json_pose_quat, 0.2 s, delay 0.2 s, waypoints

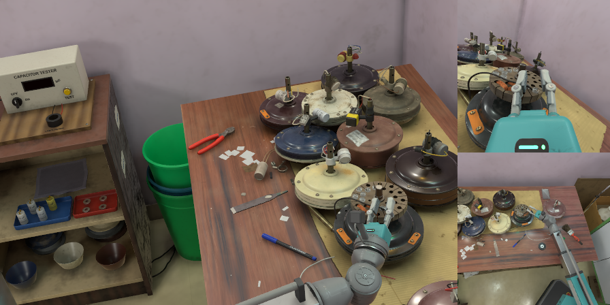R 396 815 929, -23 94 24, 93 15 33, 22. Camera 820 -99 1811, -55 60 -58, 79 60 -13
{"arm": {"position": [0.396, 0.815, 0.929], "rotation": [0.528, -0.290, -0.542, -0.585], "gripper": 0.022}}

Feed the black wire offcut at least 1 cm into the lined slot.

{"arm": {"position": [0.396, 0.815, 0.936], "rotation": [0.532, -0.292, -0.538, -0.585]}}
